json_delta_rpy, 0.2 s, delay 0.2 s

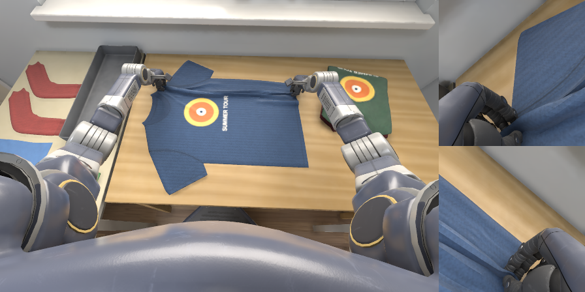R 681 -310 15, 2 0 -100, 100 0 2, 0, tips 16 47 120, 19 61 125, 4 61 124, -12 56 122, -28 58 109. L 683 305 15, 2 0 -100, -100 0 -2, 1, tips 17 -44 121, 22 -61 125, 4 -60 125, -13 -56 122, -27 -58 109. Base. Head 3 66. Camera 93 3 691, 41 2 -91, 5 -100 0

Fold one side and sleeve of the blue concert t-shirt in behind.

{"right": {"position": {"x": 1.2, "y": -0.1, "z": 16.4}, "rotation": {"roll": 0.1, "pitch": -1.9, "yaw": 0.0}, "thumb": {"thumb_x": 0.4, "thumb_y": 1.0, "thumb_z": -1.5}}, "left": {"position": {"x": 1.3, "y": 0.3, "z": 15.6}, "rotation": {"roll": 0.0, "pitch": -1.5, "yaw": 0.0}, "grip": 0.00, "thumb": {"thumb_x": 0.1, "thumb_y": -0.2, "thumb_z": -0.9}, "index": {"index_x": -0.4, "index_y": 1.2, "index_z": -1.2}}}
